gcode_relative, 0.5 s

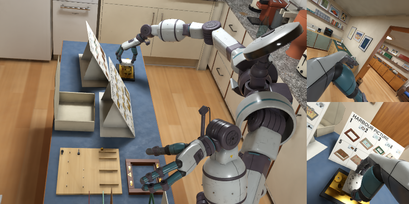R 671 -804 111, 1 1 -100, 99 13 1, 61, tips 20 18 153, 34 96 155, 9 101 154. L 470 636 609, 90 3 -44, -2 -99 -11, 119, tips 21 14 152, 30 -130 154, 6 -130 154. Base. Camera 520 1418 1396, -3 -81 -58, -99 -7 15

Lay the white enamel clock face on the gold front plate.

T1 G91 G1 X-0.2 Y0.0 Z-4.9 A0.0 B0.0 C0.0 S46.0
